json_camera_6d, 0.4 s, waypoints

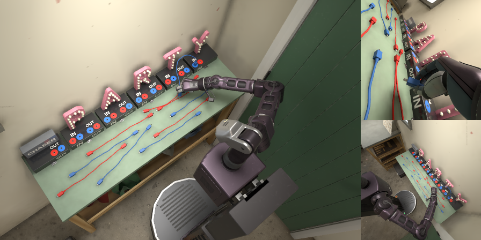R 2 -144 1575, -51 15 85, -86 -4 -51, 7, tips 12 31 104, 20 52 105, 6 49 105, -9 35 47, -18 35 43. Base. Camera 2285, 11 -41 -90
{"arm": {"position": [0.002, -0.144, 1.575], "rotation": [0.040, 0.988, -0.146, -0.859, -0.040, -0.511], "gripper": 0.007, "thumb": [0.012, 0.031, 0.104], "index": [0.020, 0.052, 0.105], "middle": [0.006, 0.049, 0.105], "ring": [-0.009, 0.035, 0.047], "little": [-0.018, 0.035, 0.043]}, "base": [0.000, 0.000, 0.000]}

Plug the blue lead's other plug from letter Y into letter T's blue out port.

{"arm": {"position": [0.039, -0.175, 1.582], "rotation": [0.207, 0.971, 0.122, -0.793, 0.239, -0.561], "gripper": 0.000, "thumb": [0.015, 0.049, 0.097], "index": [0.018, 0.043, 0.102], "middle": [0.005, 0.041, 0.101], "ring": [-0.009, 0.035, 0.047], "little": [-0.018, 0.034, 0.044]}, "base": [0.000, 0.000, 0.000]}
